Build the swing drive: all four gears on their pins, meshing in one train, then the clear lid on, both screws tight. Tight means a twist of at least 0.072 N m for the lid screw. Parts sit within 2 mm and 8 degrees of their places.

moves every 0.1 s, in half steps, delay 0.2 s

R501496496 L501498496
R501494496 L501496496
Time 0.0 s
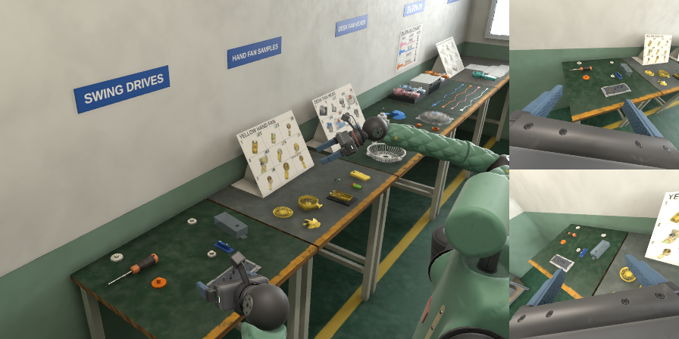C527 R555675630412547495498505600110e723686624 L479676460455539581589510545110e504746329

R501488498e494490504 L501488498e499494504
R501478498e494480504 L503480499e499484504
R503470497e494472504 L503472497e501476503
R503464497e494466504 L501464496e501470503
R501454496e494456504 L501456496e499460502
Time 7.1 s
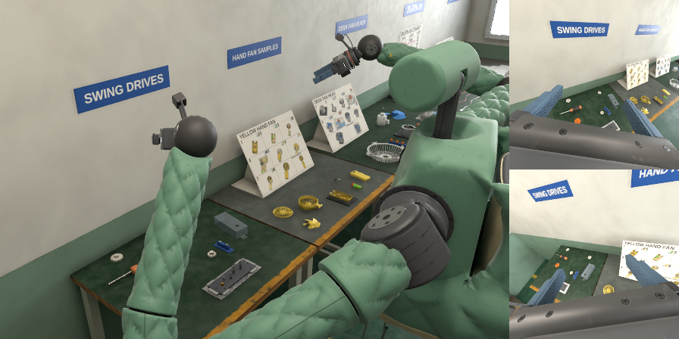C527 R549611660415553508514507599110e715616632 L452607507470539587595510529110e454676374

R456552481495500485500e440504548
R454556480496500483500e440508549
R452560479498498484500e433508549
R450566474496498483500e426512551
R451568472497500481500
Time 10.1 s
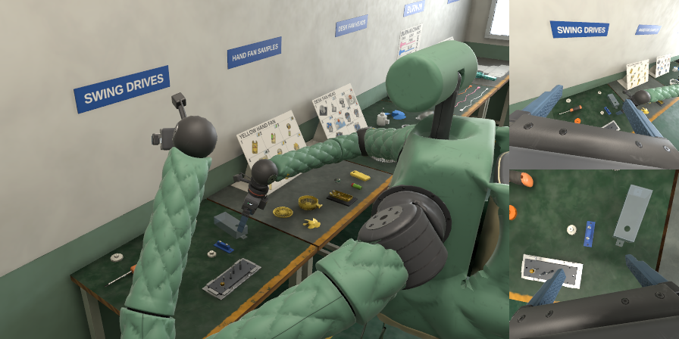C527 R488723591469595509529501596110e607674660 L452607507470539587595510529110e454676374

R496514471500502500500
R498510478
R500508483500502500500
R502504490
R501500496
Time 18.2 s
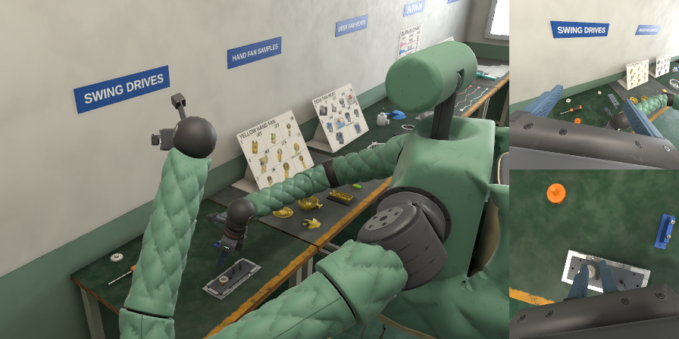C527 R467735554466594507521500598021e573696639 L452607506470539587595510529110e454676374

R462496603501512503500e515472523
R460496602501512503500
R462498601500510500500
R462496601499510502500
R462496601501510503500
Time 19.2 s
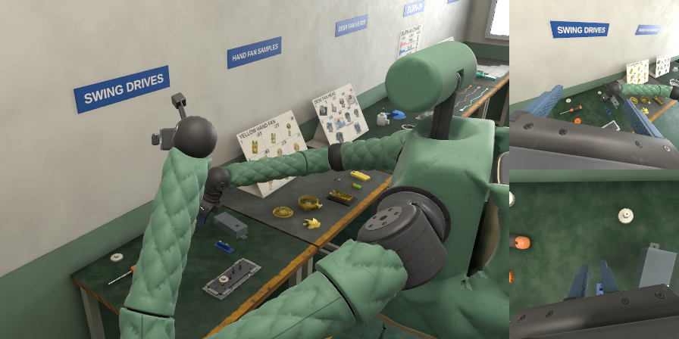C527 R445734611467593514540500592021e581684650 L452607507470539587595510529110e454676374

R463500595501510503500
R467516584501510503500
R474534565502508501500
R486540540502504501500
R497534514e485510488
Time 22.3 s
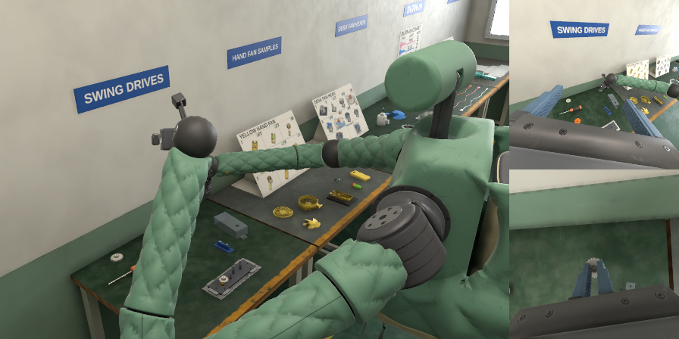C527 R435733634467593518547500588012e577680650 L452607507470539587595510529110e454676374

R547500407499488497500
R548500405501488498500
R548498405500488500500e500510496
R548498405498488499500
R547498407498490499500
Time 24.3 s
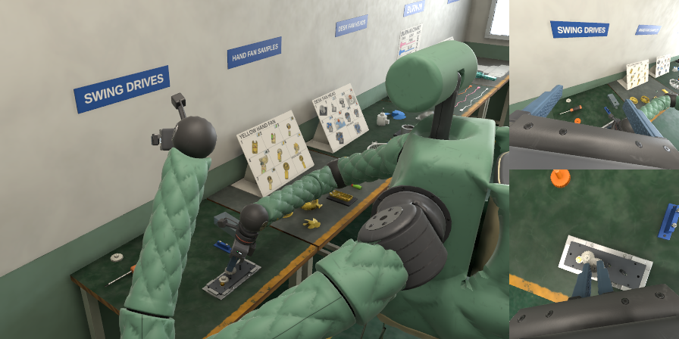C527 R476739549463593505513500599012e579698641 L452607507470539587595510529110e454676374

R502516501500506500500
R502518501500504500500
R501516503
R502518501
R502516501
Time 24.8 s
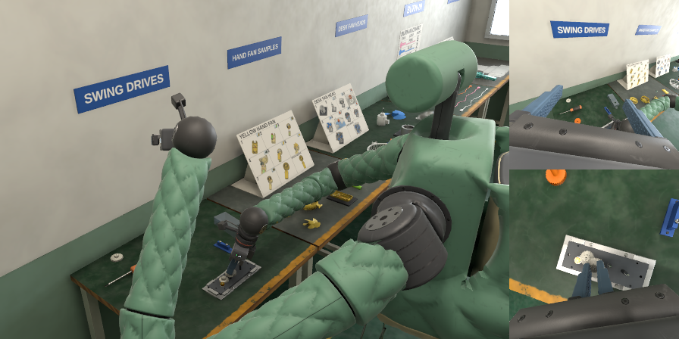C527 R476742549463593506516500599012e579699640 L452607506470539587595510529110e454676374

R502508501
hold
hold
R502500501500500500514
R502500501500500500509
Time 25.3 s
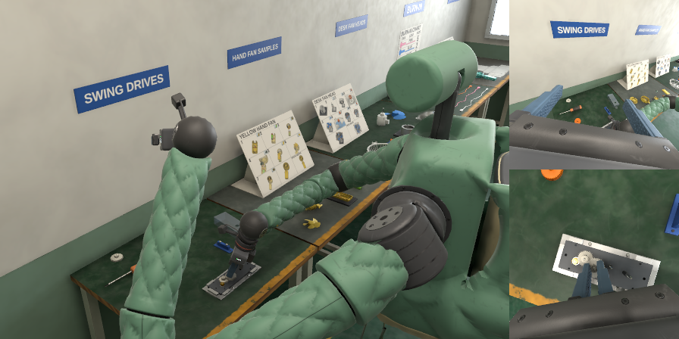C527 R476745549463593506516500599012e580700640 L452607506470539587595510529110e454676374

hold
hold
hold
hold
R502490501
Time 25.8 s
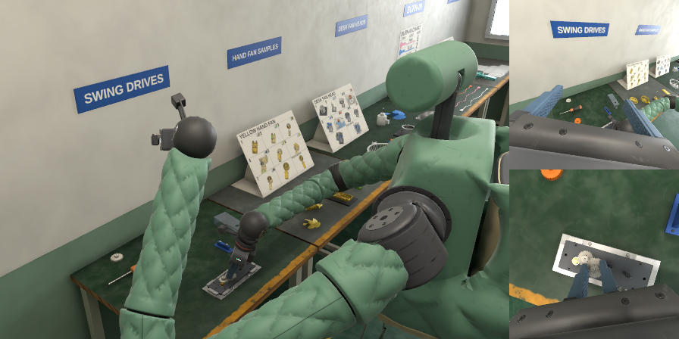C527 R476745549463593506516500599021e580701639 L452607506470539587595510529110e454676374

R500474500
R485456505499500502500
R463442513
R436450520501500503500e453472499
R418474523500500504500e450478491
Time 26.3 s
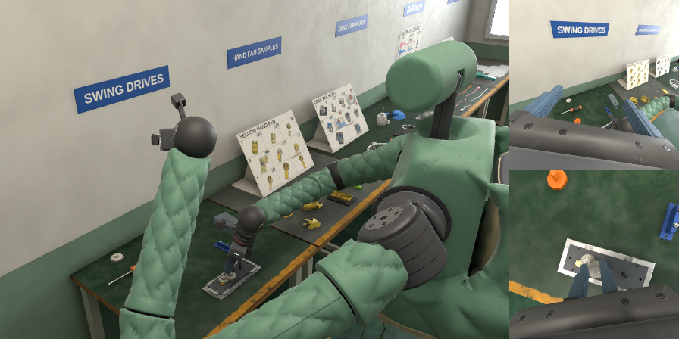C527 R473739550463593506516500599021e578699640 L452607506470539587595510529110e454676374

R403488528500502504500
R404494531500502504500
R405496529500500504500
R404496531500500504500
R405496529500500504500
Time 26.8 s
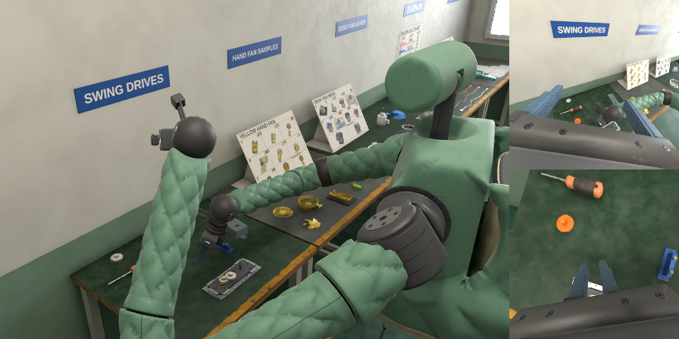C527 R448734557460591507517500599021e566694637 L452607506470539587595510529110e454676374

R404496531502500505500
R405496529502500507500
R403496528
R407496530500502504500e441484464
R404494531502502507500
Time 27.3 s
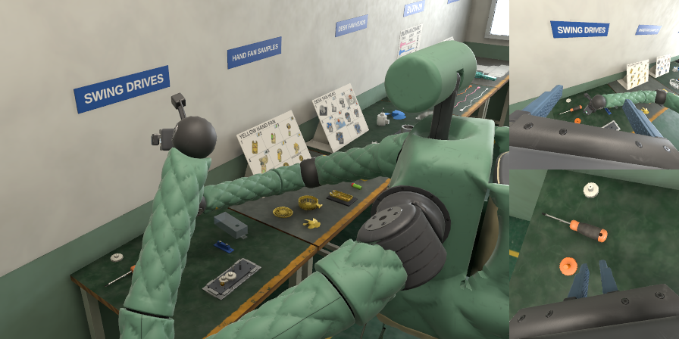C527 R421734566457590508517500599021e552691631 L452607506470539587595510529110e454676374

R404496531
R402496530500500504500
R405498529502500505500
R407498530502500507500
R414510526
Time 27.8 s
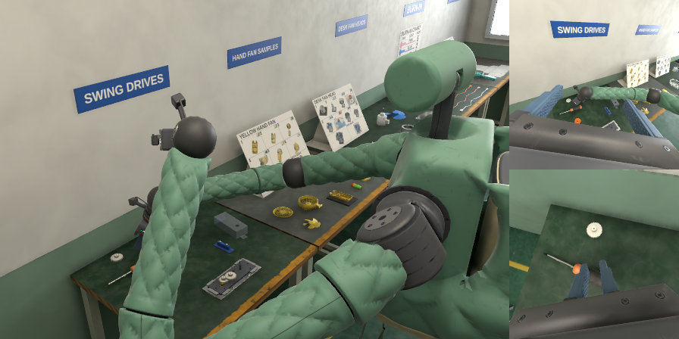C527 R393734574454588508518500598021e537686621 L452607506470539587595510529110e454676374

R431528522500502504500
R456538515
R482538508501500503500
R499526502
R504510500
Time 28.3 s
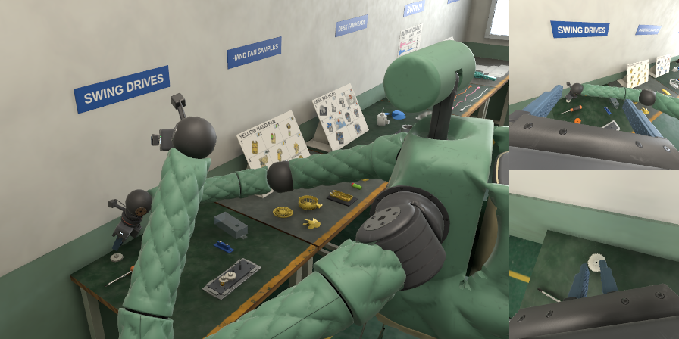C527 R374741580452587509518500598021e524684608 L452607506470539587595510529110e454676374

hold
hold
hold
R499506504500500500505
R496516505
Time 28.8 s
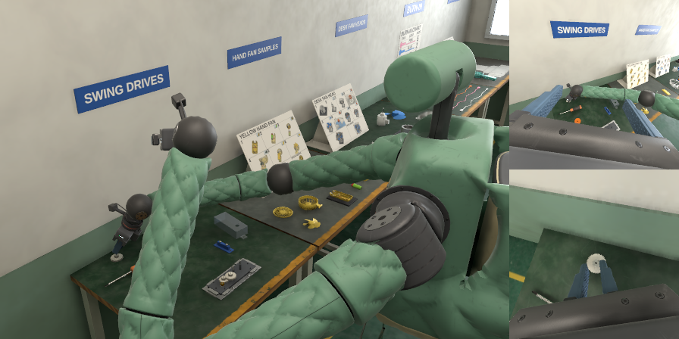C527 R374743580451587509518500598021e524685607 L452607506470539587595510529110e454676374

R494520504
R494518504
R497516503
R498514499
R500506500
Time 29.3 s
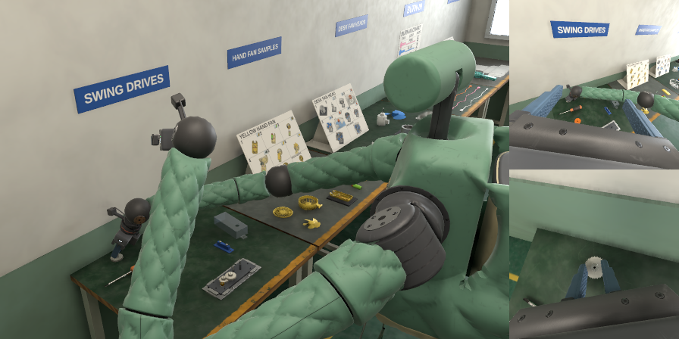C527 R372749581451587509518500598026e523686604 L452607506470539587595510529110e454676374

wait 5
R504496501
hold
hold
hold
R503496499499500502483
hold
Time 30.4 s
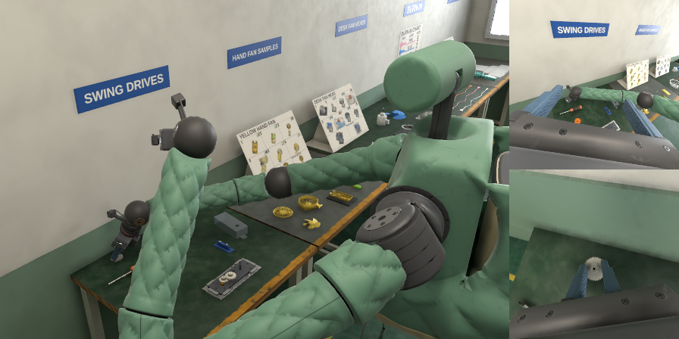C527 R372751581451587509518500598026e522687603 L452607506470539587595510529110e454676374

R504496501
hold
hold
R502496501500500500496
R504486500
R509468495
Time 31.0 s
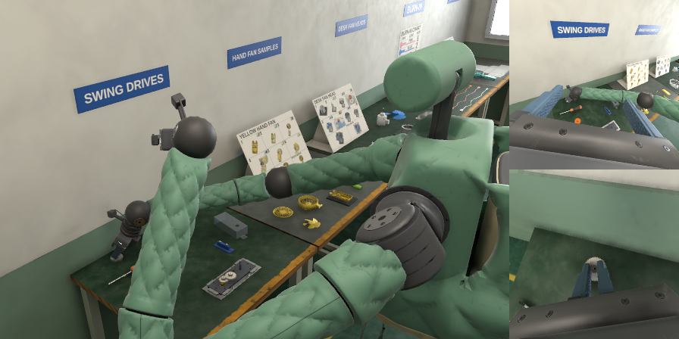C527 R372750581451586509518500598012e522687604 L452607506470539587595510529110e454676374

R513442494
R517416494
R535418494
R562444490
R587474487
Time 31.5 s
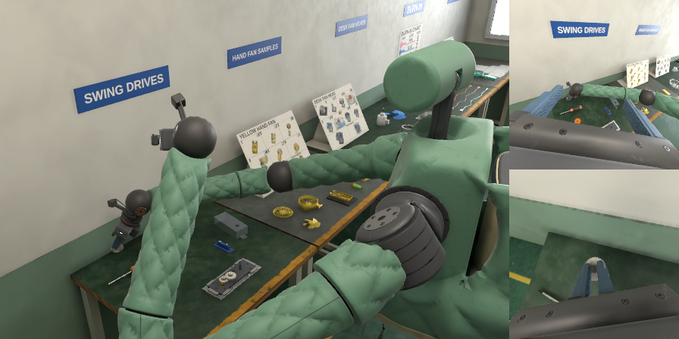C527 R375736579450586509518500598012e524684608 L452607506470539587595510529110e454676374

R602490482500498500500
R605498479
R606500477499498497500
R608500476499498497500
R609500474
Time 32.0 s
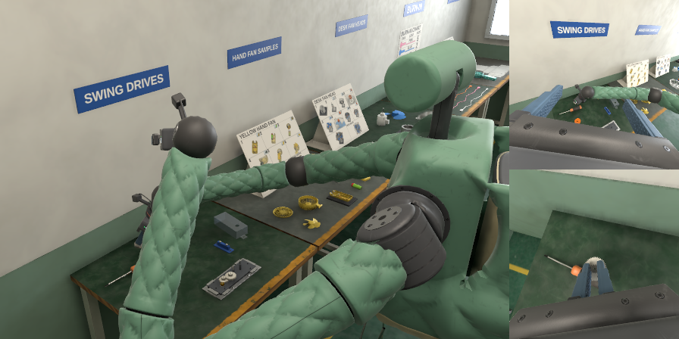C527 R399731574450586509517500598012e539686624 L452607507470539587595510529110e454676374

R611502475
R608502476498498499500
R608500478
R610500477501498498500e557510529
R608500476e552504527
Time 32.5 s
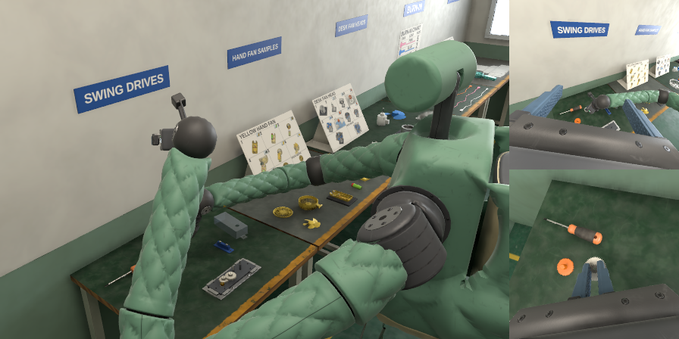C527 R429731567450586508516500599012e558691634 L452607506470539587595510529110e454676374

R611502475501498498500
R611500475
R608500476498498499500
R606504477
R597510478e550506515
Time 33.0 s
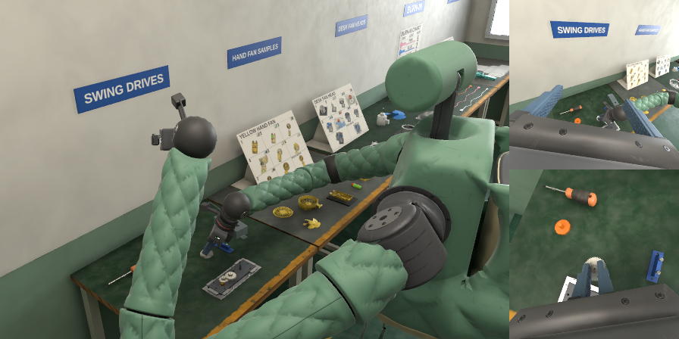C527 R458731560450586508515499599012e575693642 L452607506470539587595510529110e454676374

R578518483
R544528492501498498500
R519526497
hold
R503500499
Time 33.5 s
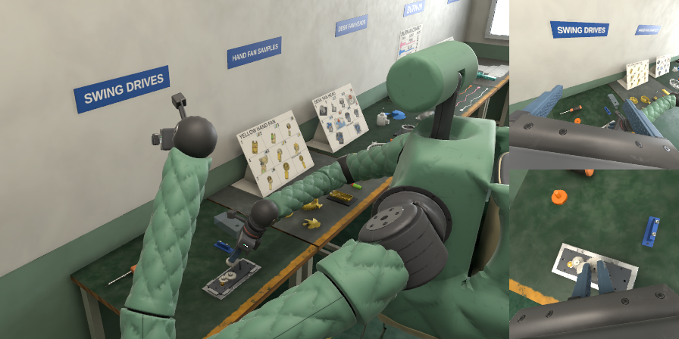C527 R478736556450587507513500599012e588695646 L452607507470539587595510529110e454676374

hold
hold
R502504501499494502500
R502508501499488502500
R503510499
R502512501500496500500
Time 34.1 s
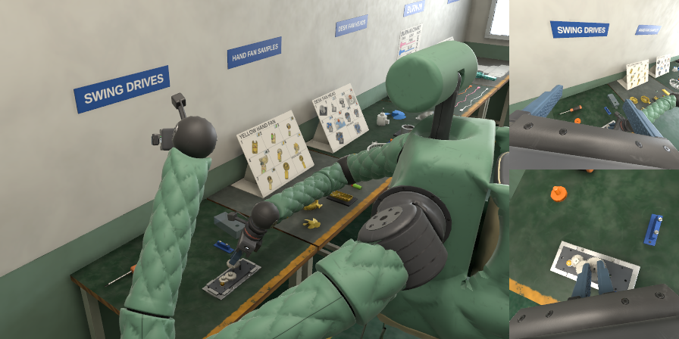C527 R478738556450586506512500599012e590696646 L452607507470539587595510529110e454676374

R502514501
R502512501
R503512499
R503510499
R502506501
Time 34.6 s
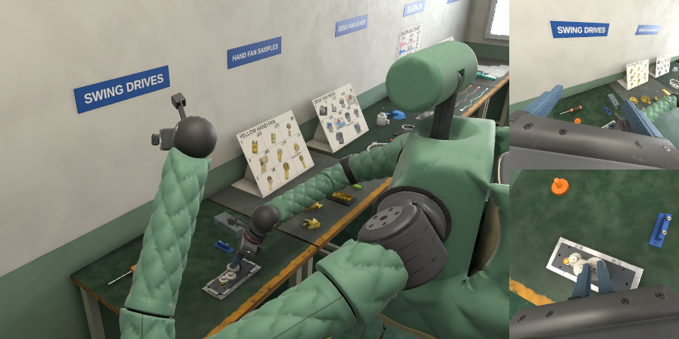C527 R478742556450586504507500600012e591697646 L452607507470539587595510529110e454676374

hold
hold
R504500501500500500515
R502500501500500500509
hold
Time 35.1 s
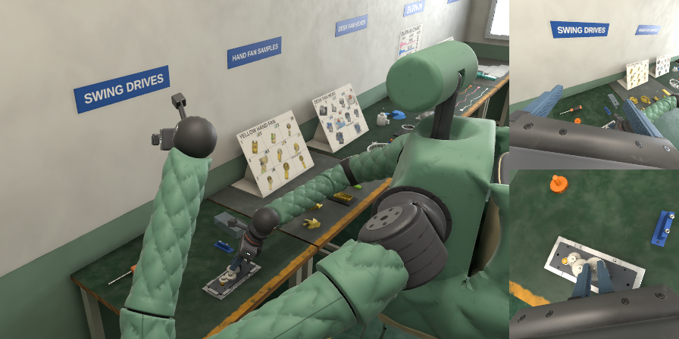C527 R478743556450586504507500600012e592697646 L452607506470539587595510529110e454676374

hold
R503492499
R500476500
R484458498499500497500
R460450493500500496500e443482493
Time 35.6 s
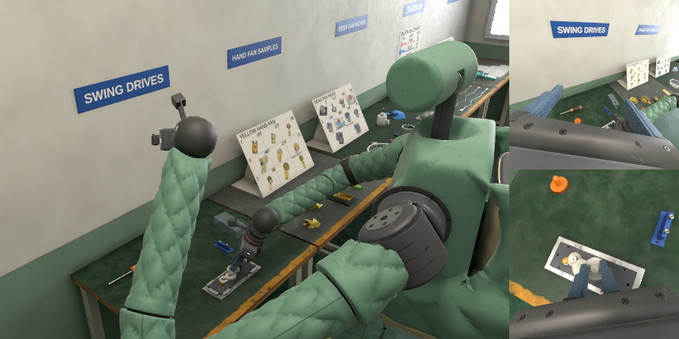C527 R478742556450586504507500600021e592697646 L452607507470539587595510529110e454676374

R436460488500500496500e423486483
R416478484500500494500e413496470
R409492481500500494500e410502460
R406496482500500494500
R408498483500500494500
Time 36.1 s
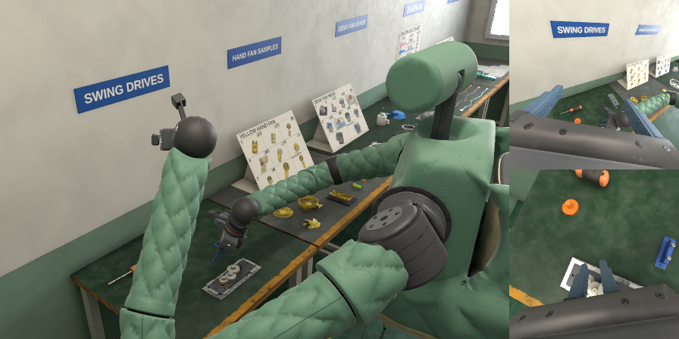C527 R461734553454589503507500600021e577694642 L452607507470539587595510529110e454676374

R406496482498498493500
R405496484498498493500
R407498485500500496500
R415506486500500496500
R430522487500500496500
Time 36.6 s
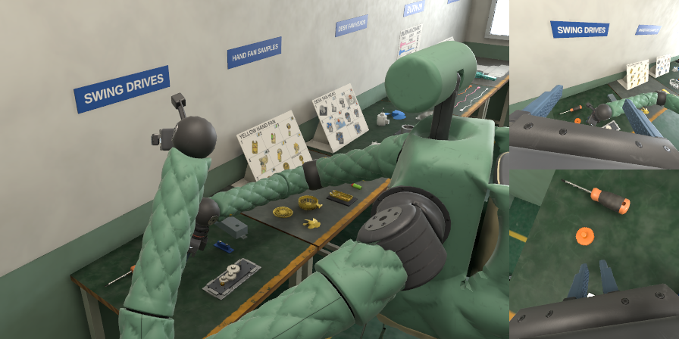C527 R434734549460592503506500600021e554693630 L452607506470539587595510529110e454676374

R452532492501500498500
R477532498500500500500
R496524500
hold
hold
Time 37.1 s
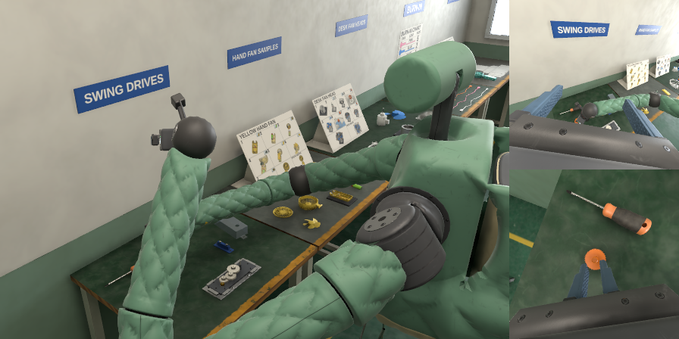C527 R420741546464593502506500600021e542694620 L452607506470539587595510529110e454676375

R502498501
hold
hold
R497504501500500500504
R492514503
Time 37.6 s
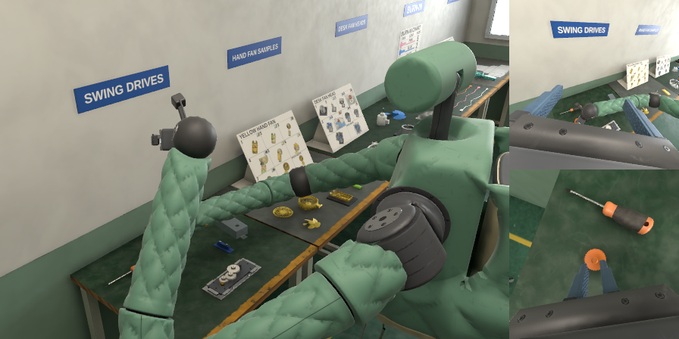C527 R420742546463593502506500600021e542695620 L452607506470539587595510529110e454676374

R490520503
R491522501
R494518500
R498514499
hold
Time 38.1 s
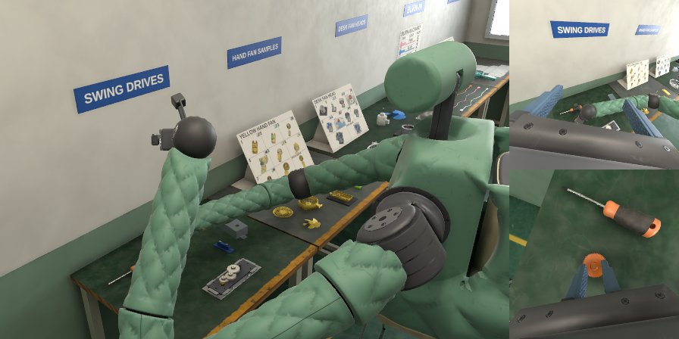C527 R417748546463593502506500600025e541696618 L452607506470539587595510529110e454676374

R502500501
hold
hold
R502498501500500500484
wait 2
R504496501500500500495
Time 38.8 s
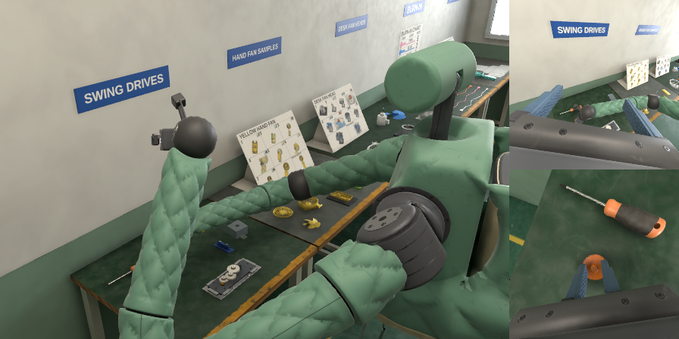C527 R416749546463593502506500600025e541697617 L452607506470539587595510529110e454676374

hold
R502496501500500500495
R503494499500500500504
R503480499
R504460501
R506434502
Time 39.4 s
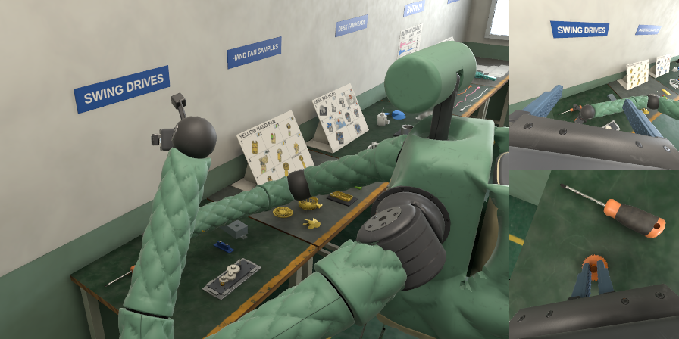C527 R417749546464593502506500600013e541697617 L452607506470539587595510529110e454676374

R514418503
R541426510
R575454517500502500500
R594474524500504500500e554496547
R602490525e563502548
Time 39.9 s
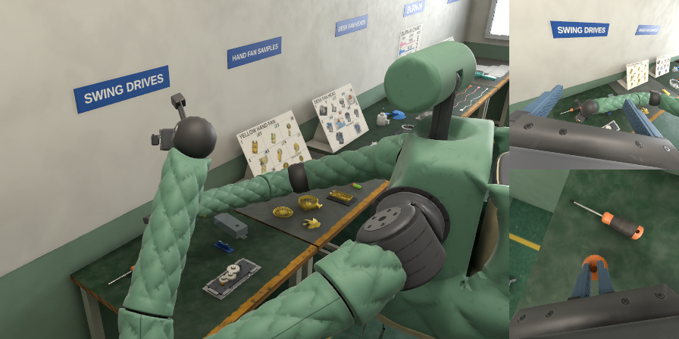C527 R421733547463593503506500600013e542691622 L452607506470539587595510529110e454676374

R603500523498502499500e567506543
R604502524498504499500
R603498523501504498500
R603500523501504498500
R603500523
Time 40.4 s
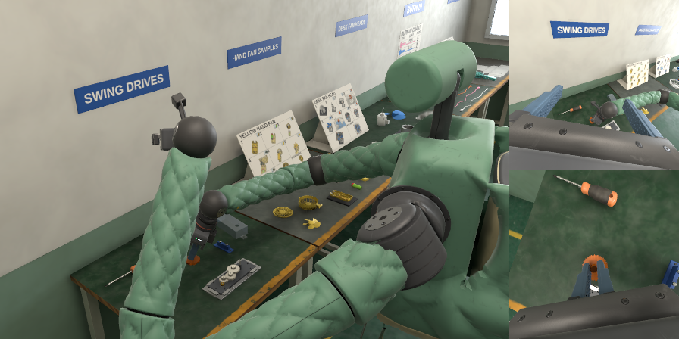C527 R447730553463593503509500600013e561691636 L452607507470539587595510529110e454676374

R604502524500502500500
R596502523500504500500
R586506521
R559514515
R534520507
